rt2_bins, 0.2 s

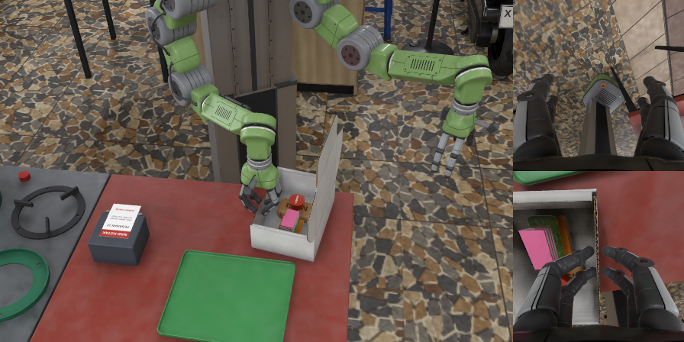R 325 -123 72, -1 0 -100, -62 -79 1, 10, tips 19 -13 146, 18 13 146, -18 13 146, -18 -10 147. L 405 386 145, 1 0 -100, 57 -82 0, 126, tips 18 74 147, 18 -74 147, -18 -74 147, -18 74 147. Base. Camera 1348 -449 1179, -70 22 -68, 33 94 -4

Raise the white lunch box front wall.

0 128 128 128 128 128 128 248 128 129 128 128 126 129 128 126 129 128 128 128 128 128 128 128 128 128 0 128 128 128 128 128 128 128 128 128 128 128 128 128 128 128
